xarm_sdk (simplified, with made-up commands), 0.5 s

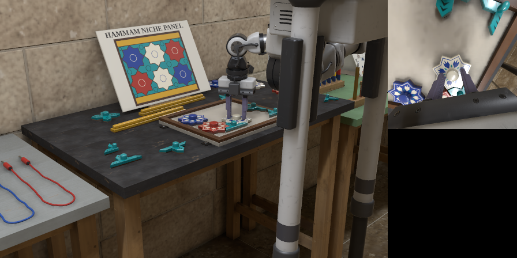R 572 -154 37, 0 0 -100, -86 -50 0, 38. Base. Camera -408 869 504, 71 -61 -34, -66 -75 -2
arm.set_servo_cartesian([571.5, -154.0, 36.9, -179.9, -0.2, -59.8])
arm.set_gripper_position(292)
base.move(0.0, 0.0, 0.0)

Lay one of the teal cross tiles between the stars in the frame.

arm.set_servo_cartesian([597.5, -99.1, 69.5, -179.9, -0.3, -60.3])
